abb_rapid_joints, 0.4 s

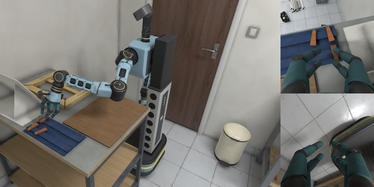R joints 23 32 -118 57 -162 20 131, 149 -280 373, 0 0 -100, -83 56 0, 20, tips 19 -18 131, 19 18 131, -19 18 131, -19 -18 131. L joints 118 126 -103 102 -127 85 -39, 237 724 917, 11 47 -87, 97 -23 0, 27, tips 19 22 131, 19 -22 131, -19 -22 131, -19 21 131. Torso joints 631. Base. Camera -586 1259 1634, 38 -76 -53, -87 -49 8
T_ROB_R: MoveAbsJ [22.5,32.0,-118.5,57.2,-161.9,19.9,130.9], vmax, fine, tool0;
T_ROB_R: g_MoveTo 19.7;
T_ROB_R: Set_thumb [18.6,-17.9,131.3];
T_ROB_R: Set_index [18.6,18.0,131.3];
T_ROB_R: Set_middle [-18.6,18.0,131.3];
T_ROB_R: Set_ring [-18.6,-18.0,131.3];
T_ROB_L: MoveAbsJ [118.4,126.1,-103.1,102.0,-127.1,85.2,-38.9], vmax, fine, tool0;
T_ROB_L: g_MoveTo 27.2;
T_ROB_L: Set_thumb [18.6,21.6,131.1];
T_ROB_L: Set_index [18.6,-21.8,131.2];
T_ROB_L: Set_middle [-18.6,-21.5,131.3];
T_ROB_L: Set_ring [-18.6,21.3,131.3];
Set_torso [631.4];
Set_base [0.0,0.0,0.0];

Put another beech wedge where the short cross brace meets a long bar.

T_ROB_R: MoveAbsJ [22.6,32.3,-118.4,57.6,-162.0,20.0,130.9], vmax, fine, tool0;
T_ROB_R: g_MoveTo 19.8;
T_ROB_R: Set_thumb [18.6,-18.0,131.3];
T_ROB_R: Set_index [18.6,18.0,131.5];
T_ROB_R: Set_middle [-18.6,18.0,131.5];
T_ROB_R: Set_ring [-18.6,-18.0,131.5];
T_ROB_L: MoveAbsJ [117.8,126.4,-101.5,88.1,-125.5,74.7,-52.6], vmax, fine, tool0;
T_ROB_L: g_MoveTo 27.1;
T_ROB_L: Set_middle [-18.6,-21.4,131.4];
T_ROB_L: Set_ring [-18.6,21.4,131.3];
Set_torso [630.6];
Set_base [-0.1,0.0,0.0];
